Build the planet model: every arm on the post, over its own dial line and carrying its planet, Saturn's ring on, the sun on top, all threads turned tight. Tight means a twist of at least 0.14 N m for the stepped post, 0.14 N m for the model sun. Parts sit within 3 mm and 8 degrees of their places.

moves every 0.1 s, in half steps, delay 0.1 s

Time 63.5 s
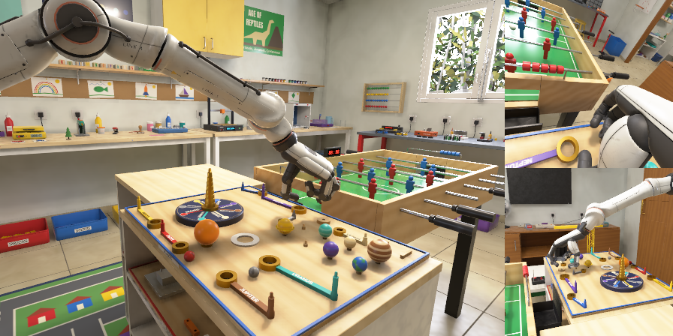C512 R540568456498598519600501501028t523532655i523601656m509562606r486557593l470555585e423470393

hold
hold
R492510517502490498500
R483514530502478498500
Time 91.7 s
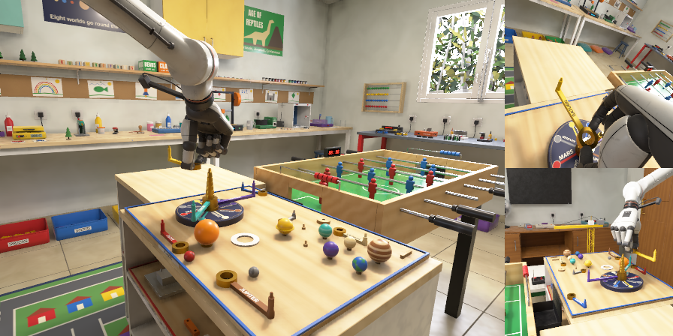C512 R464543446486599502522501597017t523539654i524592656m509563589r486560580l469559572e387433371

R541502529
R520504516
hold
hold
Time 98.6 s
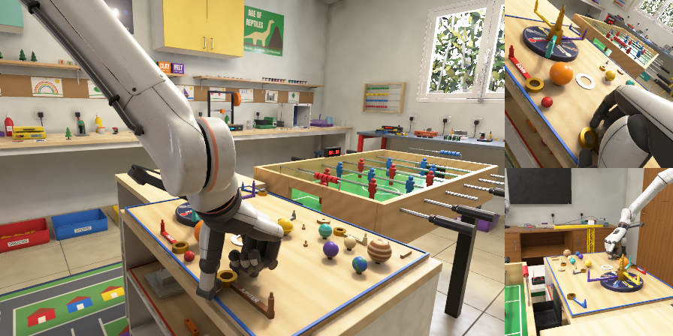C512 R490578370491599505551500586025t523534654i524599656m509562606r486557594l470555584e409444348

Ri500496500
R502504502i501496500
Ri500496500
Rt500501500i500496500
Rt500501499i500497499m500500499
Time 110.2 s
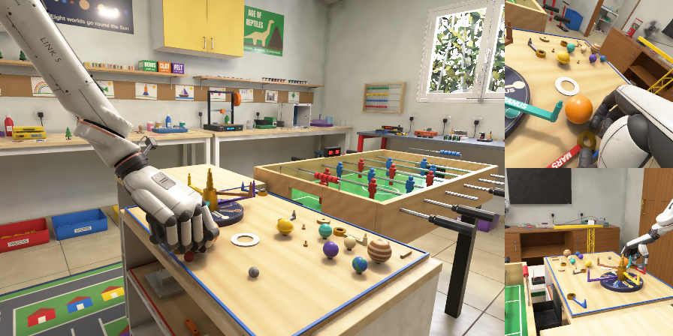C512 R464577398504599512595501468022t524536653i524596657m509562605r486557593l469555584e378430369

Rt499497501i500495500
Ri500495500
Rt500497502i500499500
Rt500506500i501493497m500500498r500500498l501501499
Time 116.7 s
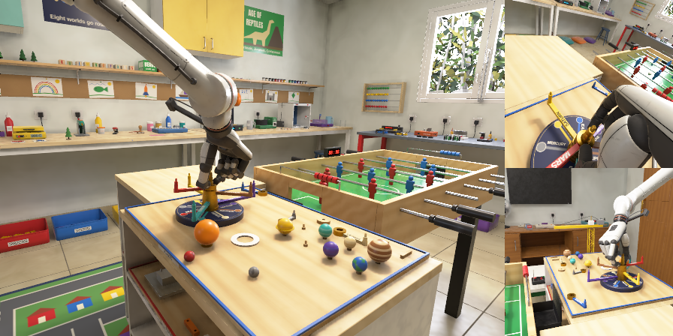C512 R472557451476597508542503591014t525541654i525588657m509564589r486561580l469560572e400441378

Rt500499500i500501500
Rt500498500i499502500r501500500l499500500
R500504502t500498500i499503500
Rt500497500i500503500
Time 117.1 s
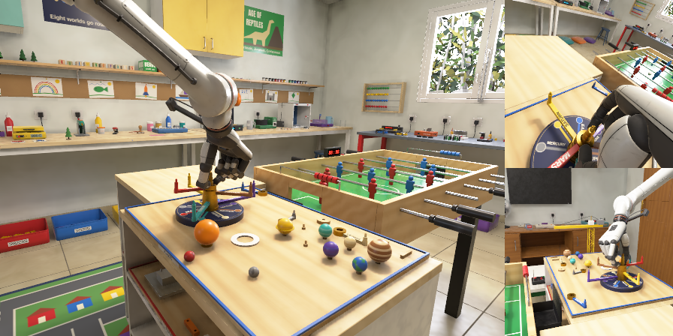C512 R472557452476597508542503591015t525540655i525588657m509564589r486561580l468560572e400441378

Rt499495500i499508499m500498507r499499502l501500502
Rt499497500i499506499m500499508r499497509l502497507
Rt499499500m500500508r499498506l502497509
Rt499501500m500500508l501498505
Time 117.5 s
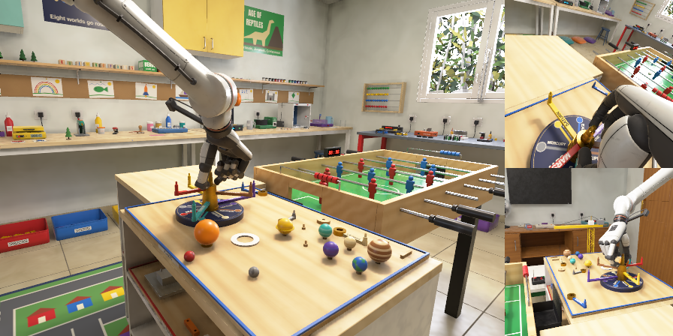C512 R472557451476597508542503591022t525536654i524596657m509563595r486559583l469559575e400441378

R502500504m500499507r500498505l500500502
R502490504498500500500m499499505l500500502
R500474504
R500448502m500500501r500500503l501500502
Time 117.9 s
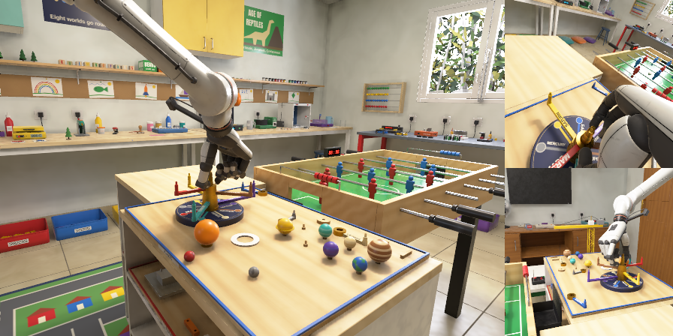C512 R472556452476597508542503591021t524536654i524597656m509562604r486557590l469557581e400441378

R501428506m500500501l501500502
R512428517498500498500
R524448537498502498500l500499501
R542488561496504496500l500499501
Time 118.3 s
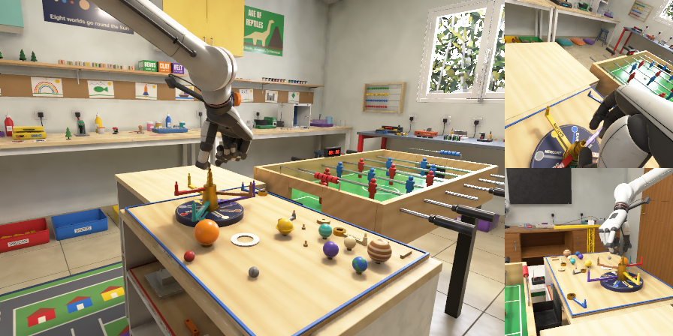C512 R473543453477597507542503591021t524537654i524597656m509562605r486557593l470556583e395438376

R556526579497506492500
R561550585497508490500l501500501
R559558585497508490500
R559562587499508488500
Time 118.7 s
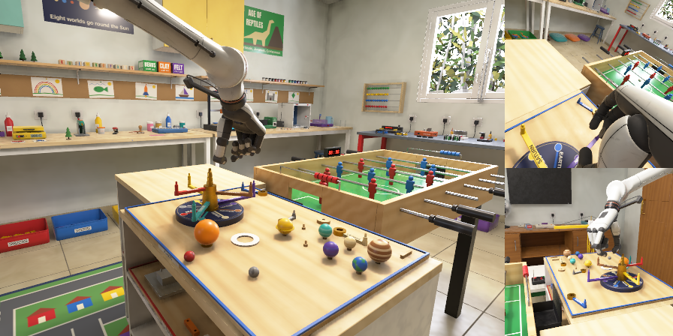C512 R484545467482598505546504589021t524537654i524597656m509562605r486557594l469556584e403445384

R559562585499508488500
R559562585499508488500
R559564585500508486500
R557564581498506486500
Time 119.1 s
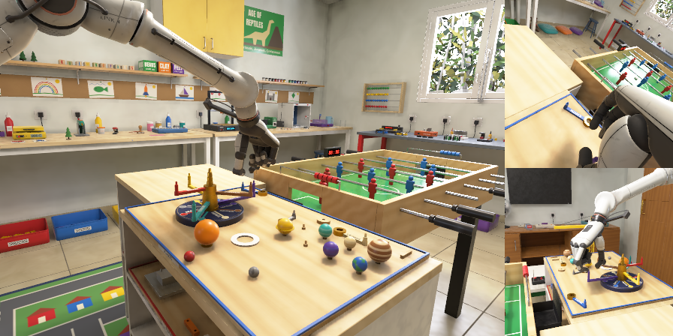C512 R498557485488599503551503586021t524537654i524597656m509562605r486557594l470556585e413461397

R552560574499506488500
R540552557501506490500
R524540537501504492500
R512522521
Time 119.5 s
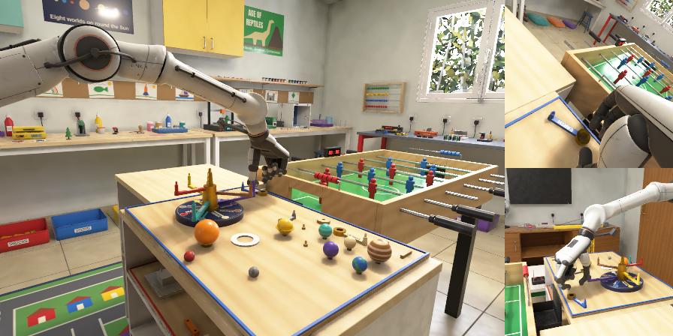C512 R508569499494600501555502584021t524537654i524597656m509562605r486557594l470556585e420481407

hold
R504504504
hold
hold
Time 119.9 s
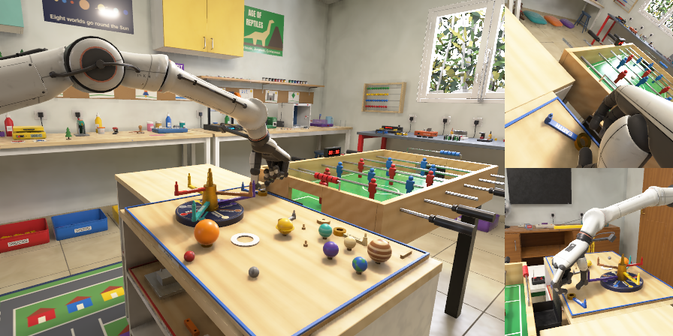C512 R510571501497600502555501583021t524537654i524597656m509562605r486557594l470556585e420484408

hold
R504504504
hold
hold
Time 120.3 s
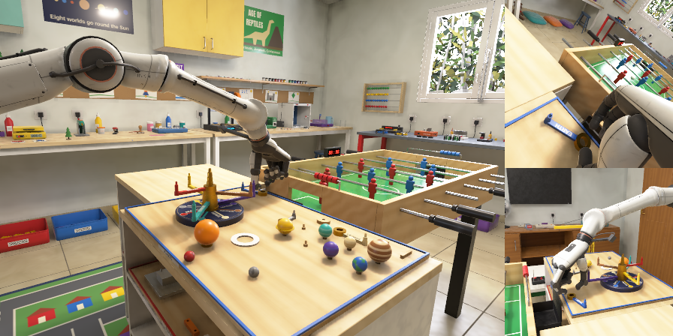C512 R510572501497600502555500583021t524537654i524597656m509562605r486557594l470556585e420484408

R502506502
R502512502
R502520502
R502522502
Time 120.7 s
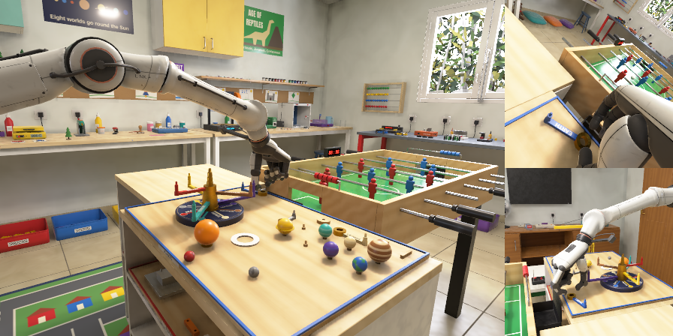C512 R510573501497600502555500583021t524537654i524597656m509562605r486557594l470556585e420484408

R502520502
R500516500
R498512498
R496506496
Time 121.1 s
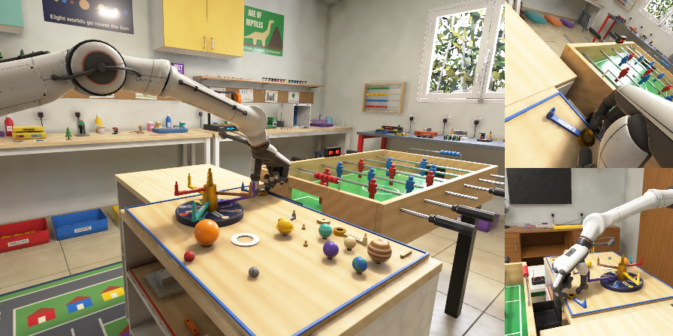C512 R510576501497600502555500583021t524537654i524597656m509562605r486557594l470556585e421485408

R493504493
R493504491
R495504491
R496504496
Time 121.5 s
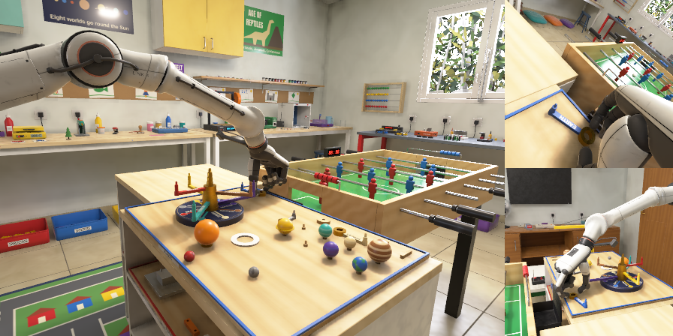C512 R509576498497600502555500583021t524537654i524597656m509562605r486557594l470556585e420482407

hold
hold
R499510506
R497514508
R499512508
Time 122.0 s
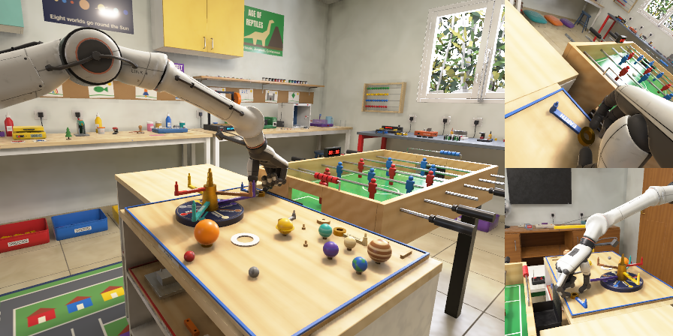C512 R508577498497600502555500583021t524537654i524597656m509562605r486557594l470556585e420481407

hold
hold
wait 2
R500504502
hold
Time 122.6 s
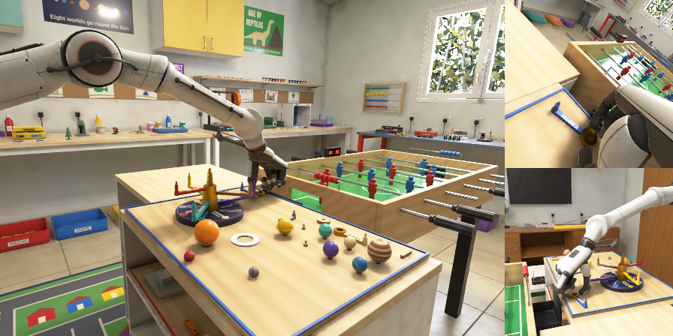C512 R508578498497600502555500583021t524537654i524597656m509562605r486557594l470556585e420481407

hold
hold
R500506502
Ri500499500
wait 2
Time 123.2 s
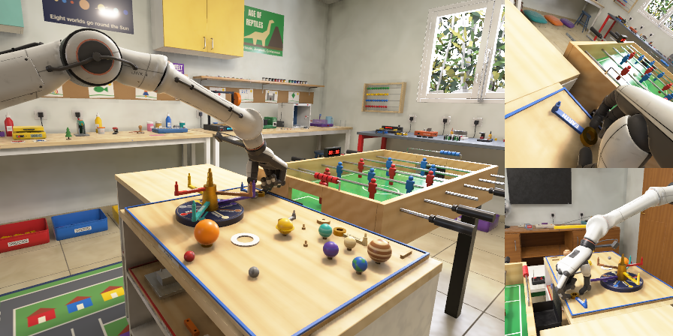C512 R507578498497600502555500583021t524537654i524597656m509562605r486557594l470556585e420481407

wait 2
Rt501505500i501495500
hold
Ri500495500
Rt500502500i500495500
Ri500499500
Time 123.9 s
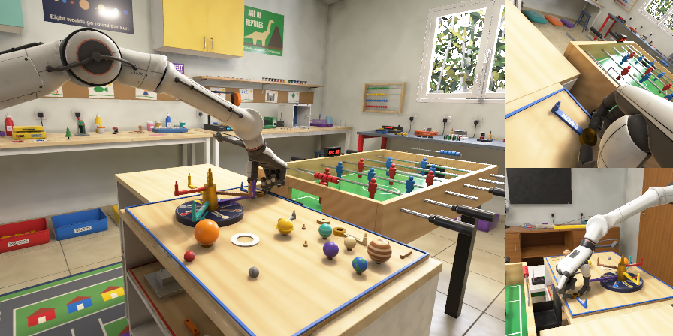C512 R507578498497600502555500583016t525541655i525593656m509562605r486557594l470556585e420481407

Rt500500499i501497499l500500499
Rt501508496i502489495m500500496r500501497l500500497
R502506504t501516493i503482492r500500496l501500496
R502496504t502518493i503482492m500500495r500500496l501501496
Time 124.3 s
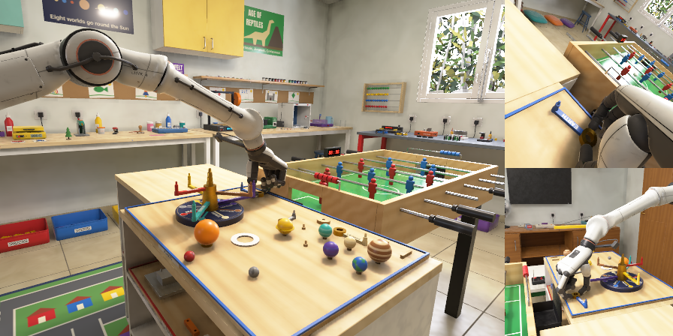C512 R507578498497600502555500583013t525542654i525591655m509562604r486557593l470556584e420481407

R502478504t502520493i503481492m500500495r500500496l501501496
R500450502r500500496l501501497
R498422500500502500500t501520492m500500496r500501496l500501497
R489414487500510500500i504480490m500500496r500501496l500501497
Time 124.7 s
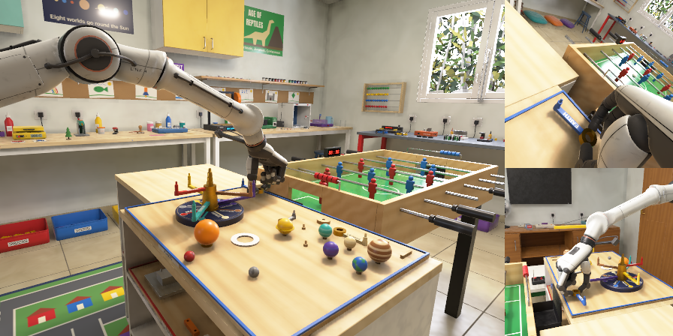C512 R507573498497600502555500583011t525543654i525589656m509562597r486557587l470557578e419478407

R474428465498524500500
R459444449498532500500m500500496r500501496l500501497
R454456445498536502500
R452468442498536502500m500501497r499501497l500501497
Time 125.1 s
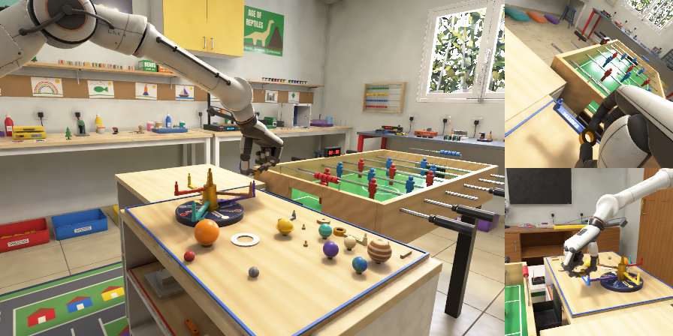C512 R502557491498600503568499574011t525544654i525590656m509562593r486558583l470558575e410460401

R454478445496534502500
R456482447496534502500m500502498r499502499
R458484447496534502500
R456484447496534502500
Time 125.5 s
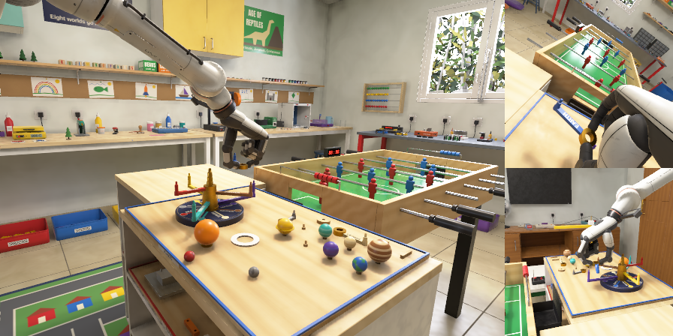C512 R492550479498600505585499553011t525544654i525590656m509563590r486559580l469559572e397446393

R452480442494538501500r500502499
R447478436494542501500
R441478429496544502500
R442482425496546502500
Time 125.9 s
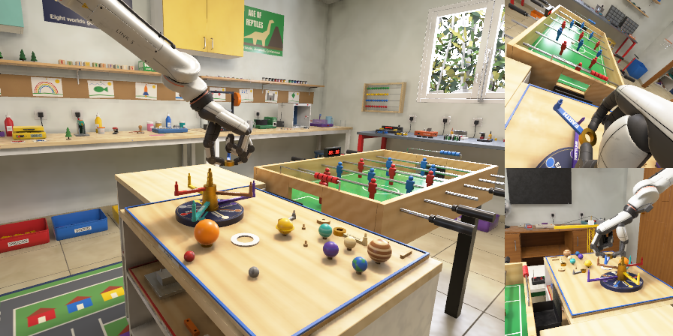C512 R481545465499600505596499527012t525544654i525590656m509564589r486561579l469559572e385436385

R454494443496536502500
R470504464496524502500
R485508486496512504500
hold
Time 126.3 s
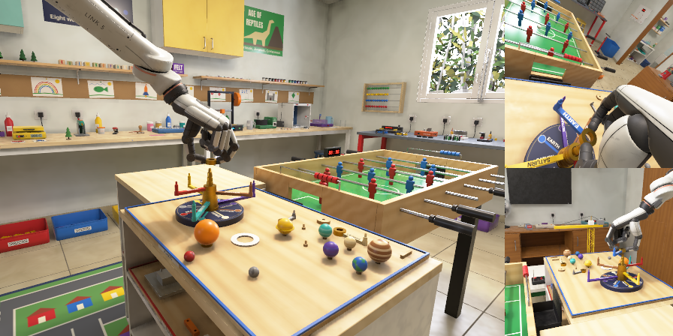C512 R471542452501600505600499500012t525544654i525590656m509564589r486561579l469559572e376431378

R502506502496500502500
R502504502
hold
hold
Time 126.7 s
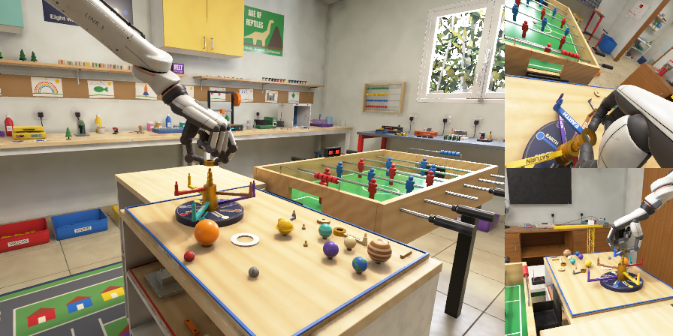C512 R471542451500600504600500498012t525544654i525590656m509564589r486561579l469559572e376431379

hold
R502510502498488498500
R502520500498478496500
R502536500498482496500
R500548500
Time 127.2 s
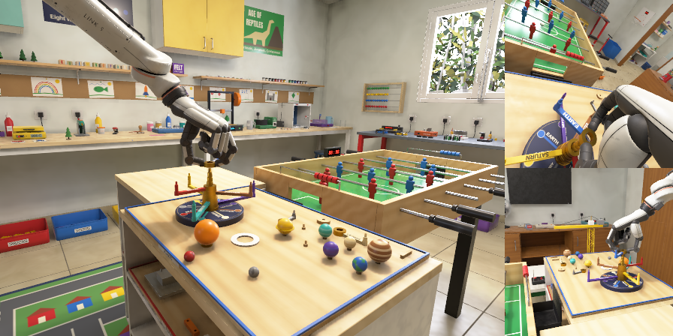C512 R471544451501600503600498507012t525544654i525590656m509564589r486561579l469559572e376431378

R500546502500498500500
R502534502
R502524502
R500520504
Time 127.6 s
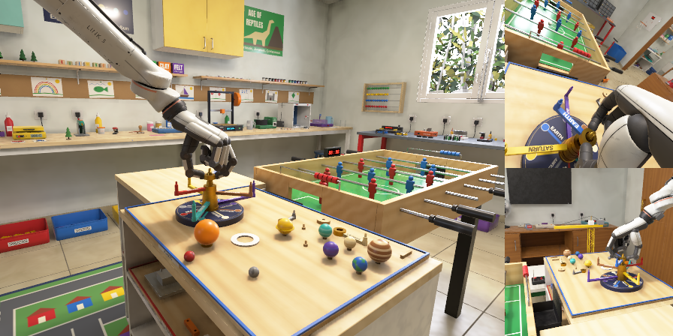C512 R471552451502600502599498510012t525544654i525590656m509564589r486561579l469559572e379433380

R500520504
R500520502
hold
hold
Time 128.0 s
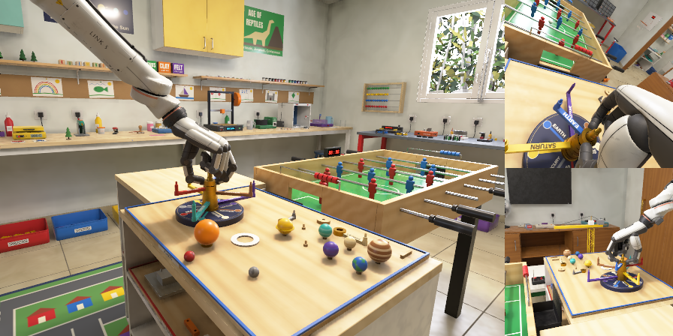C512 R471556451502600502599498510012t525544654i525590656m509564589r486561579l469559572e380433382

hold
Rt501514495i503484493
Rt500505498i501494498
Rt500499500i500501500
Rt500499500
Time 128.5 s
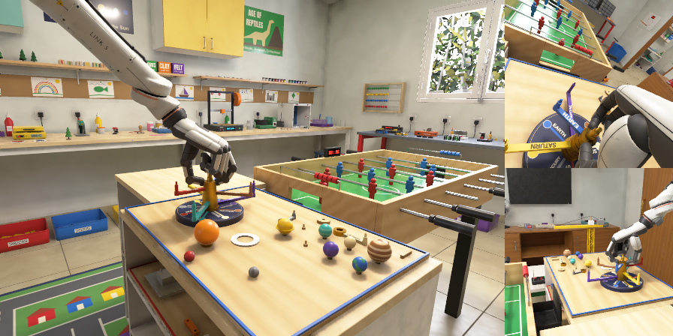C512 R471556451502600503599498510012t525543654i525590656m509564589r486561579l469559572e380433382

Rt500498500i500501500
Rt500498500i500502500
Rt499497500i499503499
hold
R502504504m500499503r500499502l500499502
Ri500501500m500499508
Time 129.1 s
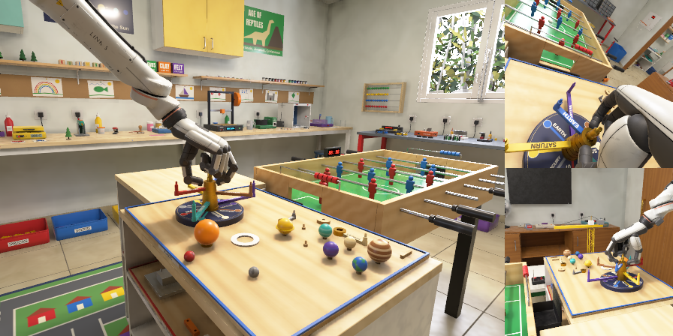C512 R471556451502600503599498510019t525539654i524594656m509564589r486561579l469559572e380433382

R502500502m500499508r500497508l501497507
R502488502m500500509r500498505l501498505
R502474502m500499508r500496506l502497505
R504452500m500499507r500497505l501498504
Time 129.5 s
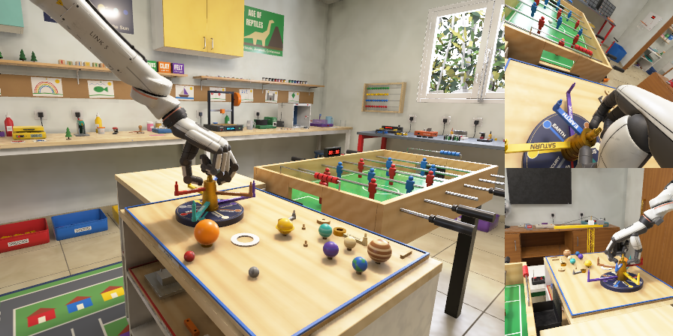C512 R471555451502600503599498510019t524538654i524595656m509563598r486558586l469556578e380433381

R511438495
R539450476500504500500r500500503l500500502
R567482457498506502500r500501502l501501502
R585520445498506502500r500501502
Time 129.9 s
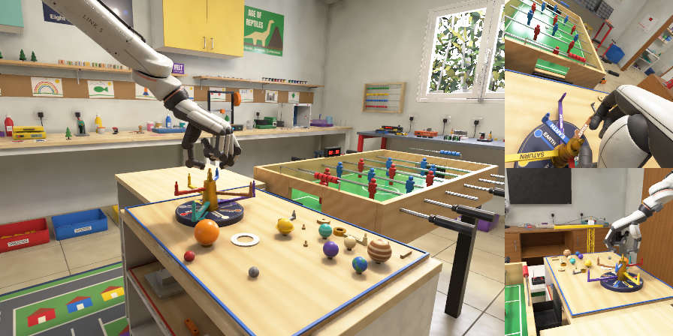C512 R475544448503600503600497509019t524538654i524595656m509562605r486555591l470554582e377431377

R591540442498508502500r500501502l500501502
R595548444498508500500t500499500
R600546453498508498500
R605544463500508498500
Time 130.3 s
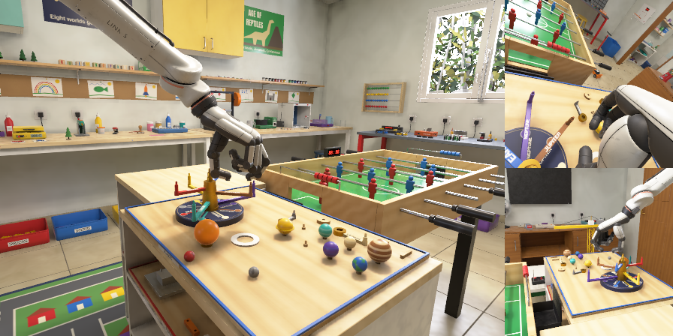C512 R494550435500600501600500504019t524538654i524595656m509562605r486557593l470555584e388435379

R612540474500506498500
R613538480498506498500
R616536485498506498500
R616536489498506496500
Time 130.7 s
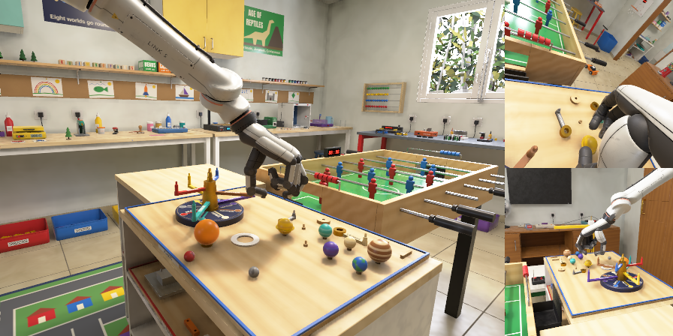C512 R517558428499600501600501500020t524538654i524595656m509562605r486557594l470555585e405446382

R616536489498506496500
R612538490
R604538491500504496500
R581536493500504496500
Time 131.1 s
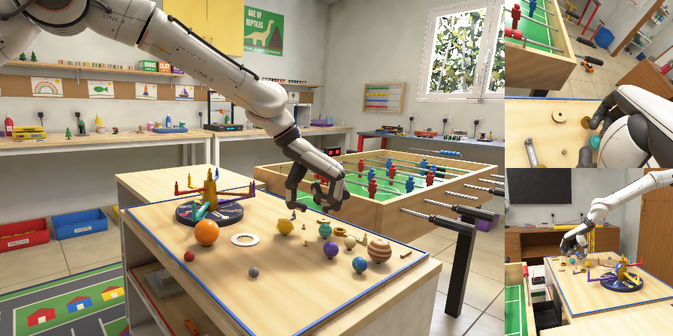C512 R541566425498600500600502496020t524538654i524595656m509562605r486557594l470555585e422463385

R555532496
R526518501
hold
hold
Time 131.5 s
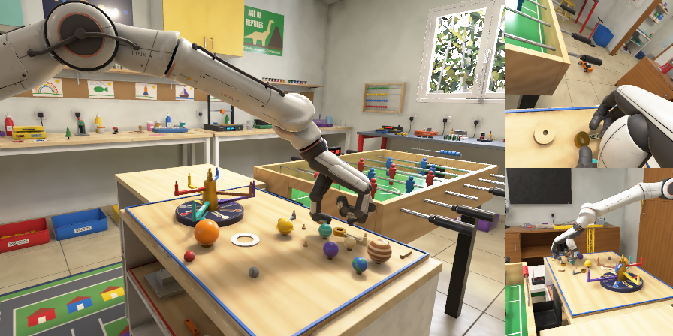C512 R554572423498600500600502495020t524538654i524596656m509562605r486557594l470555585e430476385

R502504504
R502506504
R504520504
R505534507498502500500
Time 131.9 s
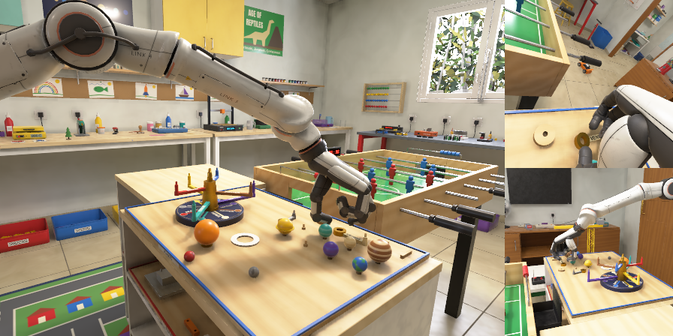C512 R554572423500600500600500494020t524538654i524596656m509562605r486557594l470555585e430476385

R503536506
R502526504500500498500
hold
hold
